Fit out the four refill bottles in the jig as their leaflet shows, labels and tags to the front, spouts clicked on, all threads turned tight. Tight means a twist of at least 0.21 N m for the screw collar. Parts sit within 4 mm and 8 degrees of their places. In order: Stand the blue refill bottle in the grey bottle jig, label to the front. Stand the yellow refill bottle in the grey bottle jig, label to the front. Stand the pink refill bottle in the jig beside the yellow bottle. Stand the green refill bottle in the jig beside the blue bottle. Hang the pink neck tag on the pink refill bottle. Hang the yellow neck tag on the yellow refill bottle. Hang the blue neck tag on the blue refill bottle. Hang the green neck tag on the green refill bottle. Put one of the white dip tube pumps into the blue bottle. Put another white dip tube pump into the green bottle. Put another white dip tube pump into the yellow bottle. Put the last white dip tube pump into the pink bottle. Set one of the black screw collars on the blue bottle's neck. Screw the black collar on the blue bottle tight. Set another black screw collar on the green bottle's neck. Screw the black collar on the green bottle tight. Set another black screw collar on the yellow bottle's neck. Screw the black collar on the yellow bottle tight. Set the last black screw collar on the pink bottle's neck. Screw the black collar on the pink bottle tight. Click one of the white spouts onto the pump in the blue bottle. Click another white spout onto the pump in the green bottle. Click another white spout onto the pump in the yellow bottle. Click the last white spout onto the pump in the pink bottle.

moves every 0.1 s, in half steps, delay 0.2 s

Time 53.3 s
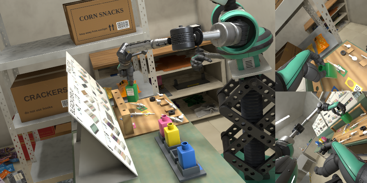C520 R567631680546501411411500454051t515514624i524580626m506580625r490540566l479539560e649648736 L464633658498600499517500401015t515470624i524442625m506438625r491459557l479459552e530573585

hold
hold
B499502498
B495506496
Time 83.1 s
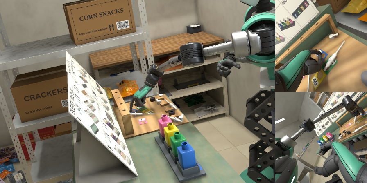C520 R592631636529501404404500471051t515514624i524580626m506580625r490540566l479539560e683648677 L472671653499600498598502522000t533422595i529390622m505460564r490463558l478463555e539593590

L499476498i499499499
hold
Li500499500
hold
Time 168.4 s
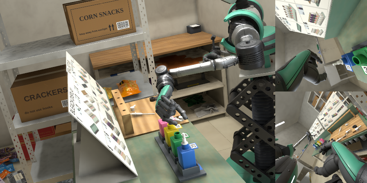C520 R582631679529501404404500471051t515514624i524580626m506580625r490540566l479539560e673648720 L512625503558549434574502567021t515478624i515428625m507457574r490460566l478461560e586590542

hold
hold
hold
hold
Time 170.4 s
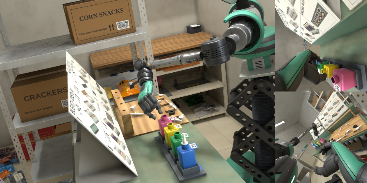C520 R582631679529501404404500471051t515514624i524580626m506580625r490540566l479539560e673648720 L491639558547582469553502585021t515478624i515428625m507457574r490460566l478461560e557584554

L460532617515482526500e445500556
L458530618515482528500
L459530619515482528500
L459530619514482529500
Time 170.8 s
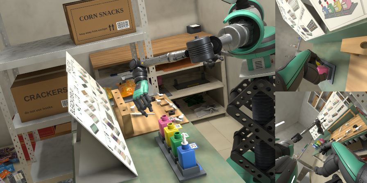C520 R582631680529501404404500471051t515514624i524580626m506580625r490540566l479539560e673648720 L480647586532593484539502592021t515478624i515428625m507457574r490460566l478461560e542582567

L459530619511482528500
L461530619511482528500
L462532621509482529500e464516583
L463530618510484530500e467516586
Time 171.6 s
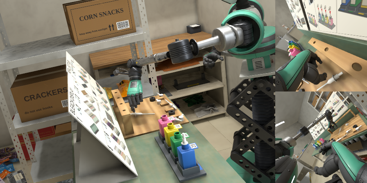C520 R582631680529501404404500471051t515514624i524580626m506580625r490540566l479539560e673648720 L463659632496600499515501599021t515478624i515428625m507457574r490460566l478461560e527590600

L495504519
L498500507501500502500
hold
L499500498
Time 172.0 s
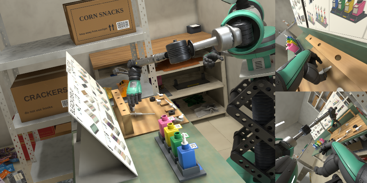C520 R582631680529501404404500471051t515514624i524580626m506580625r490540566l479539560e673648720 L461661638491600500512501599021t515478624i515428625m507457574r490460566l478461560e526591605

hold
L499510498t500496500i500504500
L497530499
L497542499i500504500
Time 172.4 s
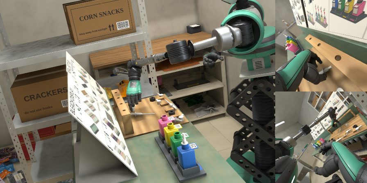C520 R582631680529501404404500471051t515514624i524580626m506580625r490540566l479539560e673648720 L461661638491600500513501599020t515478624i515428625m507457574r490460566l478461560e526592605

L496540500t500497500i500505500
L498528501t500497500
Li500505500
Lt500497500i500505500
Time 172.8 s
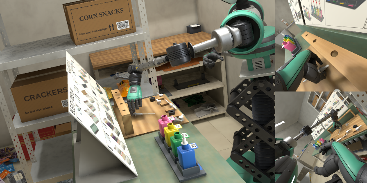C520 R582631680529501404404500471051t515514624i524580626m506580625r490540566l479539560e673648720 L460668637491600500513501599014t515474624i515433625m507457574r490460566l478461560e526595607

Lt500497500i500505500
L499500498t500497500i500505500
Lt500497500i501505500
Lt500497500i501505500
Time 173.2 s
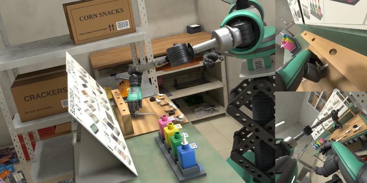C520 R582631680529501404404500471051t515514624i524580626m506580625r490540566l479539560e673648720 L460669638491600500513501599008t515471624i515439625m507457574r490460566l478461560e526596607

Lt500497500i501505500
Lt500501500
Lt501495499i501506498l501500499
Lt502488496i502512495m500500497r500500497l501499498
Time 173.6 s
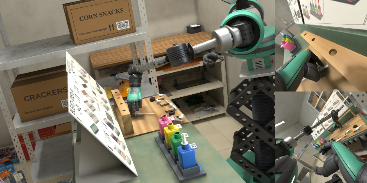C520 R582631680529501404404500471051t515514624i524580626m506580625r490540566l479539560e673648720 L460669638491600500513501599004t515469624i516443626m507457574r490460566l478461560e526596607

L500498500t502481494i502515493l501500497
L500494500t502482494m500500497r500500497l501500497
L500486500i503515494m500500497r500500497l501500497
L500472500m500500497r500500497
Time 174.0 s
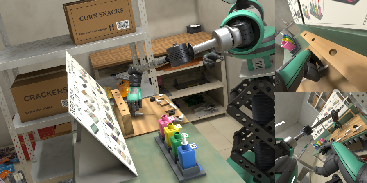C520 R582631680529501404404500471051t515514624i524580626m506580625r490540566l479539560e673648720 L460669638491600500513501599002t515468624i516445625m507456571r490460563l479461557e526596607

L500458500m500500497r500500497l500500498
L501438502m500500497r500499497l500500498e497466488
L500420500
L500400500m500500497r500499498l500499498
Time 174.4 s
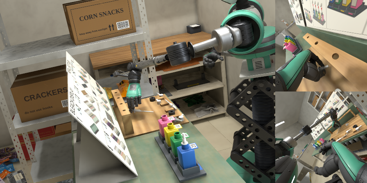C520 R582631680529501404404500471051t515514624i524580626m506580625r490540566l479539560e673648720 L460663638491600500513501599001t515467624i518445625m507456568r490460560l479461554e526594606

L500390500
L500394500
L500408500m500499498r500499499l500499499e502458495
L500434500e502466499
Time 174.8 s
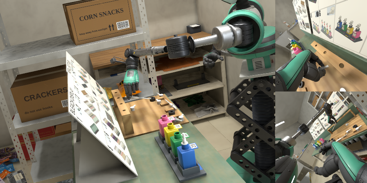C520 R582631680529501404404500471051t515514624i524580626m506580625r490540566l479539560e673648720 L460643638491600501513500599001t515467624i518445625m507456565r490459558l478460552e526585602

L500456500
L500480500t503484495r500499499l500499499
hold
hold
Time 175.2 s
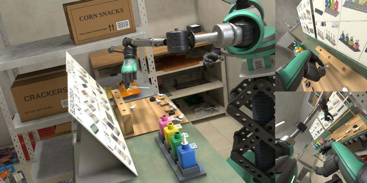C520 R582631680529501404404500471051t515514624i524580626m506580625r490540566l479539560e673648720 L460631638491600501513500599002t515467624i518445625m507455563r490459557l478459551e527579602

hold
hold
B498503500
B494509500
B490517500
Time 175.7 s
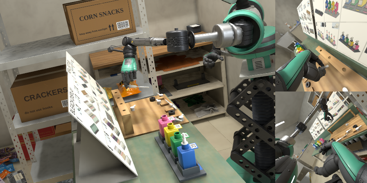C520 R582631679529500404404500471051t515514624i524580626m506580625r490540566l479539560e673648720 L460630638491600500513501599002t515467624i518445625m507455563r490458556l478458551e527578601

B485524500
B482530500
B478535499
Lt504484495r499499499 B476540499
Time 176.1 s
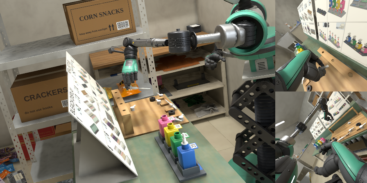C520 R584631671529500404404500471051t515514624i524580626m506580625r490540566l479539560e674648713 L462631629491600500513501599002t515467624i518445625m507455563r490458556l478458551e528578595

B473543499
B472545500
B472546500
B472546500
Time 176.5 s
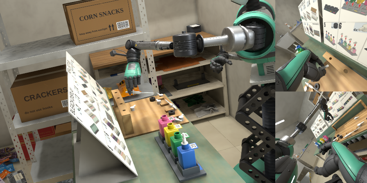C520 R588631653529501404404500471051t515514624i524580626m506580625r490540566l479539560e678648695 L466631611491600500513501599002t516467624i518445625m507455563r490457556l478458551e532578577

B473545499
B474542499
B477538499
B479533500
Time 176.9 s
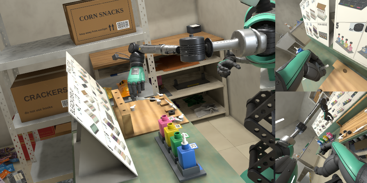C520 R592631631529501404404500471051t515514624i524580626m506580625r490540566l479539560e683648674 L470631590491600501513501599002t517467624i518445625m507455563r490457556l478458551e536578556

B483527500
B487521500
B492514500
hold
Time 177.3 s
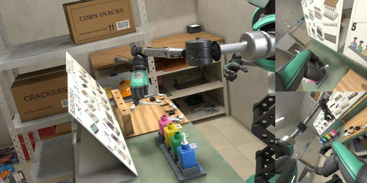C520 R595631616529501404404500471051t515514624i524580626m506580625r490540566l479539560e686648658 L473630575491600501513500599002t517467624i518445625m507455563r490457556l478458551e539578541

hold
hold
hold
hold
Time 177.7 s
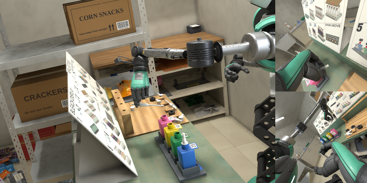C520 R595631614529501404404500471051t515514624i524580626m506580625r490540566l479539560e687648654 L473631573491600501513500599002t517467624i518445625m507455563r490457556l478458551e540578537

hold
hold
hold
L501496502
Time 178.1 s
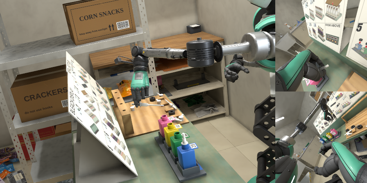C520 R595631614529501404404500471051t515514624i524580626m506580625r490540566l479539560e687648654 L473631573491600501513501599002t517467624i518445625m507455563r490457556l478458551e540578537

L501490504500502500500
L501486514500512500500
L504484533500524500500
L508486557501542502500
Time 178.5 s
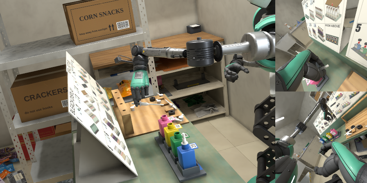C520 R595631614529501404404500471051t515514624i524580626m506580625r490540566l479539560e687648654 L473629573491600501514501599002t517467624i518445625m507455563r490457556l478458551e540578537

L509492578501558502500
L512510590501572504500e501494497
L513530592503580503500e500504494
L511556582503584501500e502516482
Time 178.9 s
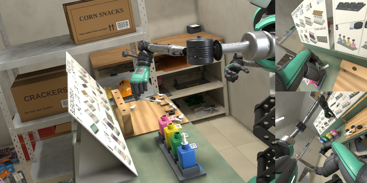C520 R595631614529501404404500471051t515514624i524580626m506580625r490540566l479539560e687648654 L475628586491600503545501589002t517467624i518445625m507455563r490457556l478458551e540577537

L508576570503586501500e500530478
L507590562503586501500e503532475
L508598557504586500500e504538477
L507598555505584502500e502540484
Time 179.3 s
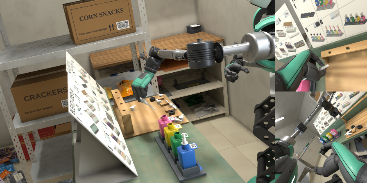C520 R595631614529501404404500471051t515514624i524580626m506580625r490540566l479539560e687648654 L476642603495599509590501543002t517467624i518445625m507455563r490457556l478458551e540581534

L506598549505578502500e502542493
L505584541504564500500
L502568532503550501500
L501550519503530501500
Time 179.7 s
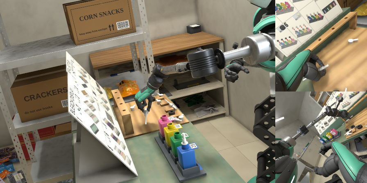C520 R595631614529501404404500471051t515514624i524580626m506580625r490540566l479539560e687648654 L477659613500599512600500496002t517467624i518445625m507455563r490457556l478458551e540587533

L501534508503514501500
L501520502502504499500
L499510498
L499504498
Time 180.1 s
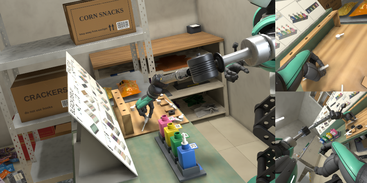C520 R595631614529501404404500471051t515514624i524580626m506580625r490540566l479539560e687648654 L478669617503599512597500476002t517467624i518445625m507455563r490457556l478458551e540592535

hold
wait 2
L500500500t501492498i500508497
L500502500t501500500i500501500
L500500500t500501500i500499500
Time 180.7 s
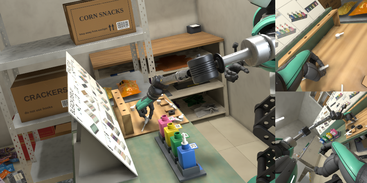C520 R595631614529501404404500471051t515514624i524580626m506580625r490540566l479539560e687648654 L477669617503599512597500477002t517467624i518445625m507455563r490457556l478458551e540593535

L500498500t500501500i500498500
L500492500t500502500i500498500
L500486500496500501500t500502500i500497500
L501480502493500503500t499508500i499490500m500501504r500501504l501501503
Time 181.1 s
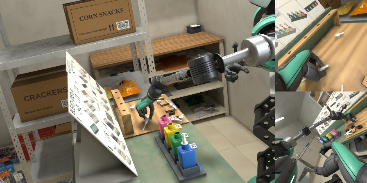C520 R595631614529501404404500471051t515514624i524580626m506580625r490540566l479539560e687648654 L477669617503599512597500477005t517469624i517442626m507455563r490457556l478458551e540593535

L501478502491500504500t499510500i498487500m500502507r500501503l500501503
L501482502490500502500t499507500i498489500m500502507r500502507l501502506
L501486502490500502500m500500506r500501504l500501504
L501492502m500499504l500500503
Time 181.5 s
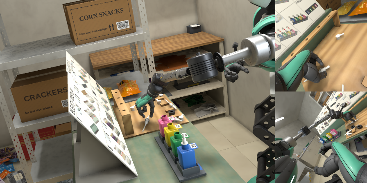C520 R595631614529501404404500471051t515514624i524580626m506580625r490540566l479539560e687648654 L477665617501600508597501477018t516477624i516431626m507457568r490458559l478459553e540591536

Lm500499503r500500502l500500502
hold
Lr500500502
Lr500500502l501500501
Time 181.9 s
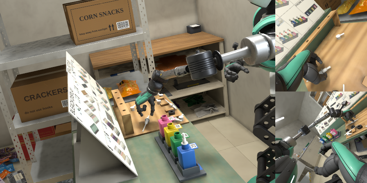C520 R595631614529501404404500471051t515514624i524580626m506580625r490540566l479539560e687648654 L478664617500600504597501477021t515479624i515428626m507456573r490459563l478460558e540590537

L501498502496502501500
L502498506488502503500
L504498511476502505500l500501501e495486541
L507500517463502510500e493484565
L509500522449504514500e497486589
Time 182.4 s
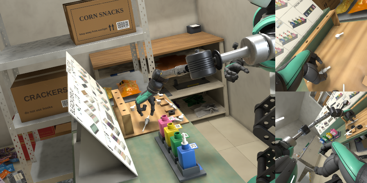C520 R595631614529501404404500471051t515514624i524580626m506580625r490540566l479539560e687648654 L478664617499600496597500476021t515479624i515428626m507456574r490459565l479460559e539589541

L510500526438506518500e504494608
L511500528436506519500e513504615
L512500525441506519500e521508608
L510500520452504515500e524514587
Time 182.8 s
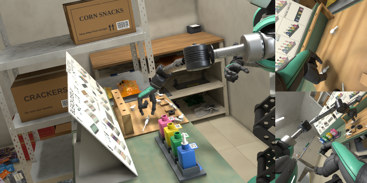C520 R595631614529501404404500471051t515514624i524580626m506580625r490540566l479539560e687648654 L479664620490593464596500473021t515479624i515428626m507456574r490459565l478461560e539587554

L507500512468502511500e519518559
L505502507481502507500e513518532
hold
L500500500
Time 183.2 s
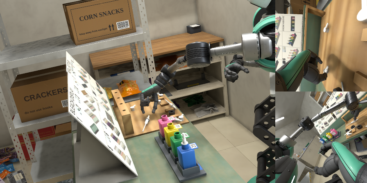C520 R596631614529501404404500471051t515514624i524580626m506580625r490540566l479539560e687648654 L480663623482577439596500471021t515479624i515428626m507456574r490459565l478461560e543590572

hold
hold
L496516489499494498500t500497500i500504500
L491530478499490498500t500495500i500506500
L492536473502492499500i500506500
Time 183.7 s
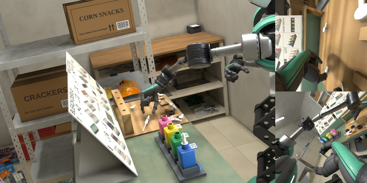C520 R595631614529501404404500471051t515514624i524580626m506580625r490540566l479539560e687648654 L480663623480576438595501470021t515479624i515428626m507456574r490459565l478461560e543591573

L491526478t500496500i500506500
L494516485t500496500i500506500
L499506496500500500500i500507500
Lt499496500i500507500
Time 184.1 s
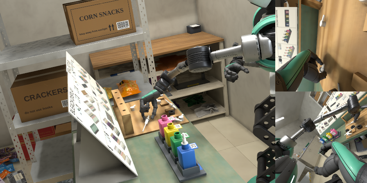C520 R595631614529501404404500471051t515514624i524580626m506580625r490540566l479539560e687648654 L479670618484576438597500475012t515473624i516435626m507456574r490459565l478461560e543595573

Lt500496500i501507500
Lt500496500i501507500
Lt500496500i501507499
Lt500497499i501506498
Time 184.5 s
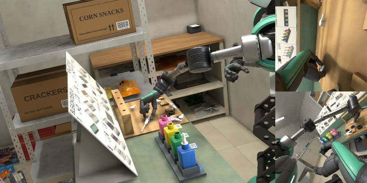C520 R595631614529501404404500471051t515514624i524580626m506580625r490540566l479539560e687648654 L479670618484576437597500475004t515469624i516444627m507456574r490459565l478461560e544595572

Lt501490497i502511496m500500498r500500499l501499498
Lt502483494i503516493m500500497r500500497
Lt502482494i503517493m500500497l501499497
Lt502482494i503518493m500500497r500500497
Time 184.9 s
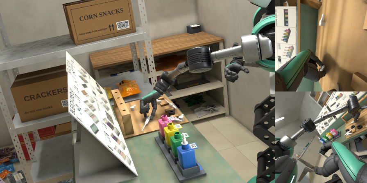C520 R595631614529501404404500471051t515514624i524580626m506580625r490540566l479539560e687648654 L479670618484576437597500475002t515469624i517446626m507456573r490459565l479461559e544595572

L500496500t501485495i501515494m500500497r500500497l501500498
L500490500t500494498i499507497m500500497l500500498
L500478496t501493498i500508496m500500497r500500497l500500498
L503464492504500499500t501500502i499497501m500500506r500500505l500501504
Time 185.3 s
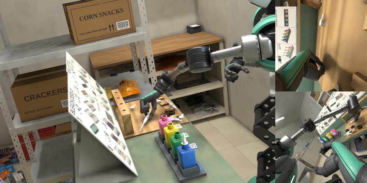C520 R595631614529501404404500471051t515514624i524580626m506580625r490540566l479539560e687648654 L479670618484576437597500475000t514462622i518453624m507456569r490459561l479460556e544595572

L505448479509500496500
L509432462517500493500t501498501e477440419
L513418441527500492500t501495500r500500502e478430384
L517406424534500489500t501495500e491430351
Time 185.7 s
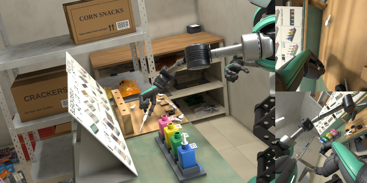C520 R595631614529501404404500471051t515514624i524580626m506580625r490540566l479539560e687648654 L479662616484579441597500475000t514462624i517449625m507457573r490460565l479461559e541590567

L521400412539500485500t501498499i500501499e508446331
L523398407543500483500t502491497i502510497m500500498r500500498l500500499e529460327
L525400404545500482500t502485494i503516494m500500497r500500497l501500497e547474335
L523402405543500483500t502483494i503517493m500500497e562486346
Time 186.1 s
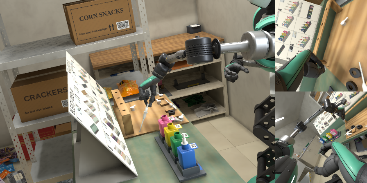C520 R595631614529501404404500471051t515514624i524580626m506580625r490540566l479539560e687648654 L484644601490592462596499473000t514460624i517448625m507456574r490460566l479461559e539577540

L522400403543500483500i502517493m500500497r500500497l501499497e574496361
L522404403543500483500m500500497r500500497l501500497e582510375
L516428431532500487500m500500497l500500498e561508420
L508470467t502492498i500507498m500500497r500500497l500500498e526506468
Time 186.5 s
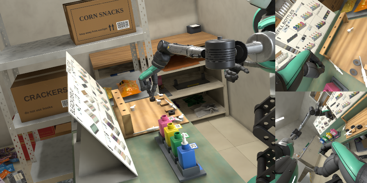C520 R595631614529501404404500471051t515514624i524580626m506580625r490540566l479539560e687649654 L489625583500600491596497472000t514458624i518450625m507456570r490460562l479461556e551574508

L500496496t502495499i500502499r500499499l500499499e503502497
Lt502496500i499500500m500500502r500499501l500499502e498500501
Lt502497500i500498501m500500504r500500504l500500504
Lm500500505r500500504l500501504
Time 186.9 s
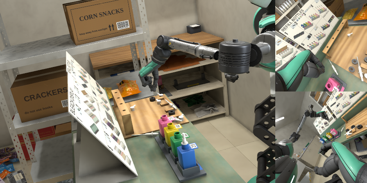C520 R595631614529500404404500471051t515514624i524580626m506580625r490540566l479539560e687648654 L491619578504600501596496472000t513461625i517450625m507456567r490459560l479460554e559575498

Lt502494498i501503499
hold
Lt501495498m500500499l500500499
Lt501498499i500500499m499500500l501500500
